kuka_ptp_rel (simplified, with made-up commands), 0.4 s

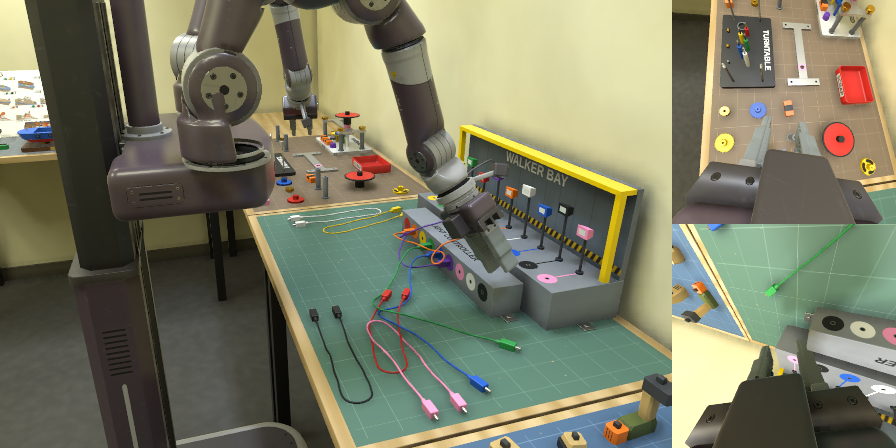R joints 0 20 68 74 66 -24 99, 494 -275 122, 45 -38 -81, -9 88 -46, 36. L joints 44 29 32 103 48 -26 -17, 346 559 186, 16 60 -78, 97 -23 3, 36. Torso joints 783. Base. Camera -3 -980 531, 26 89 -38, 96 -28 -1

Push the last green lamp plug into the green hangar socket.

R: PTP_REL {A1 4.51, A2 -0.99, A3 14.27, A4 -14.02, A5 -1.92, A6 -2.21, A7 29.69}
